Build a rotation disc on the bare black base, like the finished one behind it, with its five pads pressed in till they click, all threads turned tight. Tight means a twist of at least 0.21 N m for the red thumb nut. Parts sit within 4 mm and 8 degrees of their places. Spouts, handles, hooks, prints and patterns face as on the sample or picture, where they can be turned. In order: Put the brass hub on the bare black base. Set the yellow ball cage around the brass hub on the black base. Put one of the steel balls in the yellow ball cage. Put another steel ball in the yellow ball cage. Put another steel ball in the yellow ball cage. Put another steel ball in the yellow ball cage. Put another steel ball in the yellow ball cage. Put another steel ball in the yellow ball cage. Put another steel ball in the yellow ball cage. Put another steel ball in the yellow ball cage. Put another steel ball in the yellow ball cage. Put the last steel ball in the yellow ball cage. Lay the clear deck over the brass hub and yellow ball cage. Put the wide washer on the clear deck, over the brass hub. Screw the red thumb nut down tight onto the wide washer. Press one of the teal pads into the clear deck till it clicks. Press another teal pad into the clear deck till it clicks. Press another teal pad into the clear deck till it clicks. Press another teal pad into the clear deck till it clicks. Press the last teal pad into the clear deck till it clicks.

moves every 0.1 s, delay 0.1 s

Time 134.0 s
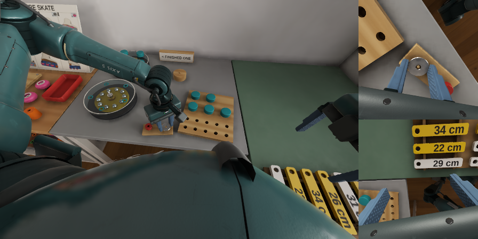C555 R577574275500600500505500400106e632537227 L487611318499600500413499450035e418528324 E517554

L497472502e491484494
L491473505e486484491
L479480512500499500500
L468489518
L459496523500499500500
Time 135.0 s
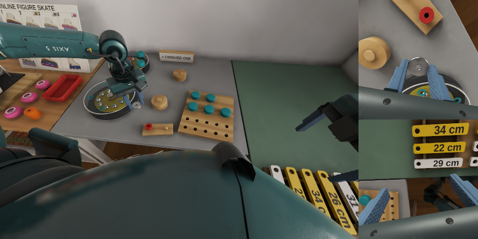C555 R577574275500600500505500400106e632537227 L459598335501600500415500448035e392527306 E517554

L456500525500498500500
L456500525500498500500
L457501525
L461502522500499501500
L472504516
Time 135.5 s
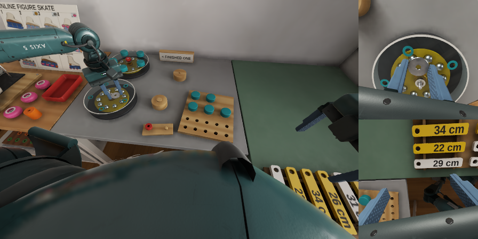C555 R577574275500600500505500400106e632537227 L433598350501600500417501445035e383531296 E517554

L483506510
L492505505
hold
hold
hold
L497500505
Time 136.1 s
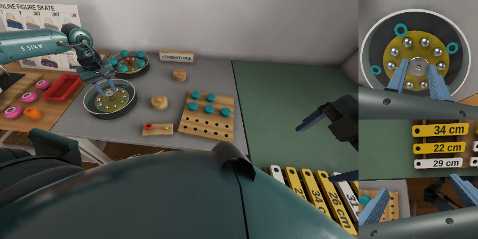C555 R577574275500600500505500400106e632537227 L427600354500600500417500444035e382532295 E517554

L494500510
L493502511
L494505509
L497508505
L499510501e501498501
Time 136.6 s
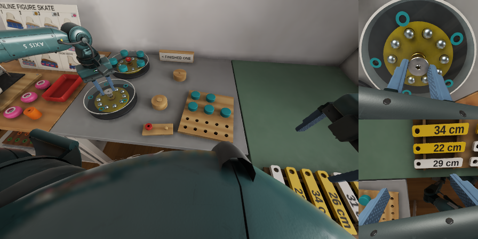C555 R577574275500600500505500400106e632537227 L424601358500600500417500444035e383532297 E517554

L500510500
L501508500500500500510
hold
hold
hold
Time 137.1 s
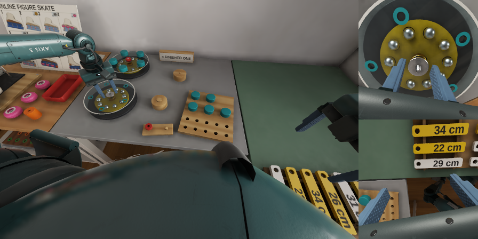C555 R577574275500600500505500400106e632537227 L424606358500600500417500444045e384532298 E517554

hold
hold
L500490500
L502480498
L512480489
L523485480
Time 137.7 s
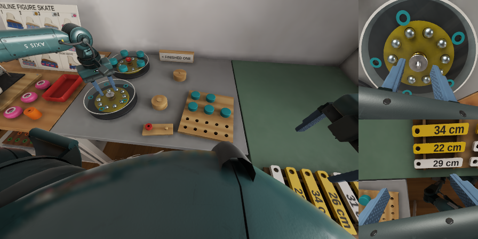C555 R577574275500600500505500400106e632537227 L425600357500600500417500444045e383531297 E517554

L532493473500501500500
L537497469500502499500
L539500467
L539500467500501500500e506493508
L539500467500502500500
